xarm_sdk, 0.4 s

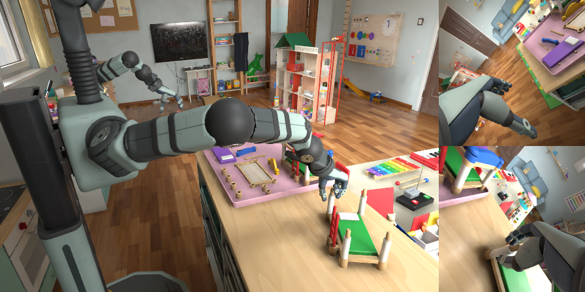R 591 -402 85, -1 -3 -100, 99 -14 0, 27, tips 12 19 104, 20 59 105, 5 60 105, -8 34 54. L 396 348 204, -1 0 -100, -100 0 1, 81, tips 13 10 103, 18 -89 104, 3 -89 105, -11 -90 102. Base. Camera 10 -847 572, 42 81 -42, 87 -49 -6
right.set_servo_cartesian([590.9, -402.4, 84.9, -179.8, 1.7, 81.9])
right.set_gripper_position(289)
right.move_thumb(12.3, 19.2, 104.5)
right.move_index(20.1, 58.8, 104.8)
right.move_middle(5.4, 59.6, 105.0)
right.move_ring(-8.1, 33.9, 53.6)
left.set_servo_cartesian([396.1, 347.5, 203.9, 179.5, 0.0, -90.0])
left.set_gripper_position(850)
left.move_thumb(12.6, 10.3, 103.3)
left.move_index(17.7, -89.0, 104.3)
left.move_middle(3.4, -89.5, 105.3)
left.move_ring(-10.6, -90.1, 102.1)
base.move(0.0, 0.0, 0.0)

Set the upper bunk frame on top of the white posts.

right.set_servo_cartesian([590.4, -403.2, 118.1, -179.8, 1.7, 81.9])
right.set_gripper_position(292)
right.move_thumb(12.5, 18.8, 104.5)
right.move_index(20.1, 58.9, 104.8)
right.move_middle(5.4, 60.0, 105.0)
right.move_ring(-8.2, 33.9, 55.6)
left.set_servo_cartesian([396.2, 347.5, 203.9, 179.5, 0.0, -90.0])
base.move(0.1, 0.1, 0.0)
